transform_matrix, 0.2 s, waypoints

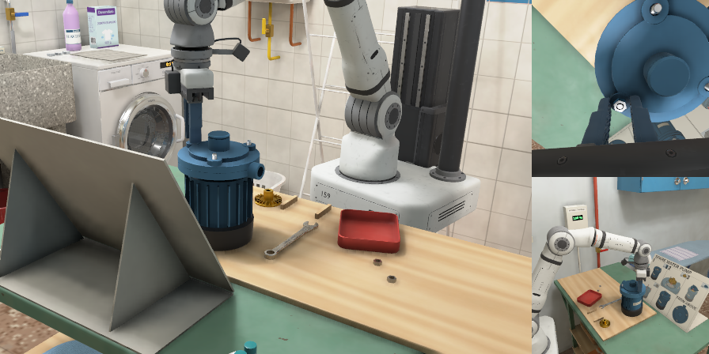R 618 -1 199, 0 0 -100, 41 91 0, 21. Base. Camera 1234 792 493, -67 -66 -35, -71 71 3
matrix: -0.913 0.408 0.000 0.618 0.408 0.913 0.001 -0.001 0.001 0.001 -1.000 0.199; gripper: 0.021
base: 0.000 0.000 0.000

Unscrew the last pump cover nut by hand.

matrix: -0.566 0.825 0.000 0.618 0.825 0.566 0.001 0.000 0.001 0.001 -1.000 0.199
